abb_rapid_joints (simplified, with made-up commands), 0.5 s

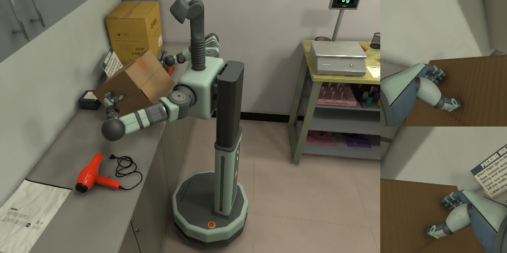R joints 88 79 64 110 -21 -22 -10, 497 -201 1040, 2 100 -1, 100 -2 -4, 62, tips 11 1 105, 18 77 105, 4 76 106, -10 78 102. L joints 102 60 43 118 -34 -1 -9, 496 89 1046, 1 -100 0, -100 -1 4, 62, tips 12 -3 104, 18 -77 105, 3 -79 105, -10 -76 102. Torso joints 728. Base. Camera -388 1128 1895, 31 -70 -64, -93 -37 -4
T_ROB_R: MoveAbsJ [87.6,78.7,64.1,110.0,-20.7,-22.2,-9.7], v10, fine, tool0;
T_ROB_R: g_MoveTo 62.3;
T_ROB_R: Set_thumb [11.3,1.4,104.6];
T_ROB_R: Set_index [17.7,76.6,105.4];
T_ROB_R: Set_middle [3.6,76.0,105.7];
T_ROB_R: Set_ring [-10.3,77.6,102.1];
T_ROB_L: MoveAbsJ [102.0,60.3,42.9,117.8,-34.1,-0.5,-8.8], v10, fine, tool0;
T_ROB_L: g_MoveTo 62.1;
T_ROB_L: Set_thumb [12.0,-3.0,104.5];
T_ROB_L: Set_index [17.8,-76.7,105.2];
T_ROB_L: Set_middle [3.4,-78.5,105.4];
T_ROB_L: Set_ring [-10.2,-76.5,101.9];
Set_torso [728.4];
Set_base [0.0,0.0,0.0];

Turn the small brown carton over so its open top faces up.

T_ROB_R: MoveAbsJ [95.6,80.1,66.0,116.9,0.9,-16.3,7.2], v80, fine, tool0;
T_ROB_R: g_MoveTo 60.8;
T_ROB_R: Set_thumb [16.7,5.5,105.1];
T_ROB_R: Set_index [17.7,76.3,105.7];
T_ROB_R: Set_middle [3.6,79.0,105.7];
T_ROB_R: Set_ring [-10.3,77.4,102.1];
T_ROB_L: MoveAbsJ [112.0,64.1,42.9,121.4,-13.2,-3.0,14.0], v80, fine, tool0;
T_ROB_L: g_MoveTo 58.2;
T_ROB_L: Set_thumb [14.0,-5.0,105.5];
T_ROB_L: Set_index [17.8,-74.7,105.2];
T_ROB_L: Set_middle [3.6,-75.7,106.3];
T_ROB_L: Set_ring [-10.1,-76.7,101.9];
Set_base [0.1,-0.2,0.0];
